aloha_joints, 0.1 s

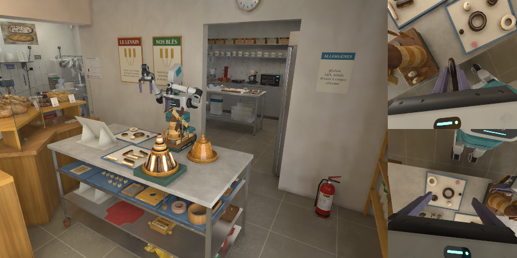R joints 158 10 -136 57 -24 111 -149, 416 -148 467, 0 0 -100, 0 100 0, 128. L joints 127 34 -88 107 -62 96 56, 382 98 298, 16 -6 -99, -35 -94 0, 24. Torso joints 375. Base. Camera 2309 1536 891, -82 -47 -32, -50 86 1
[2.220, 0.587, -1.542, 1.872, -1.075, 1.671, 0.982, 0.19, 2.759, 0.176, -2.370, 1.002, -0.415, 1.939, -2.594, 1.00, 0.375, 0.000, 0.000, 0.000]

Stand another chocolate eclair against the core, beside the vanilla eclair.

[2.220, 0.589, -1.541, 1.873, -1.074, 1.670, 0.982, 0.16, 2.758, 0.172, -2.369, 1.001, -0.414, 1.939, -2.593, 1.00, 0.375, 0.003, 0.000, 0.063]
